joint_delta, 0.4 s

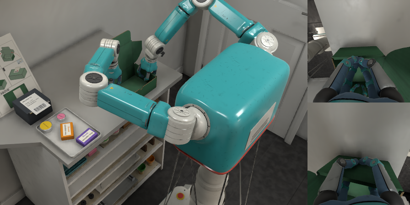R joints 112 28 -127 94 -79 39 127, 501 -106 32, 24 -1 -97, -67 73 -17, 10, tips 0 -10 122, 10 0 122, 0 14 122, -14 0 122. L joints 89 36 -81 80 -85 82 101, 512 106 95, 0 -1 -100, 77 64 -1, 0, tips 0 4 124, 6 0 124, 0 -5 124, -6 0 124. Torso joints 476. Base. Camera -355 917 1164, 44 -56 -70, -77 -64 3

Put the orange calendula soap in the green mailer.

R519517511512518519485510t500494500i505500500m500506500r494500500 L487619517552513520332514t500512499i511500498m500488499r489500500 B500500500
